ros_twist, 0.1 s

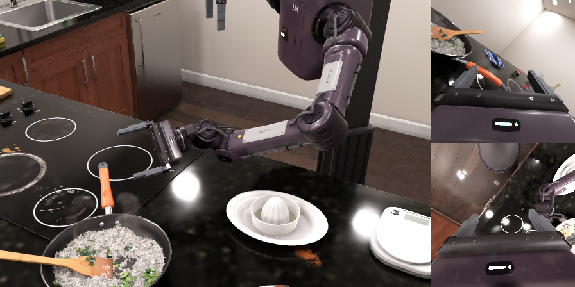R 376 17 396, 0 0 -100, 0 100 0, 110. L 665 274 150, 98 22 -1, 17 -75 64, 110. Camera 740 1345 807, -23 -83 -51, -96 26 0

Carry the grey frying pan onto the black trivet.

finished: true
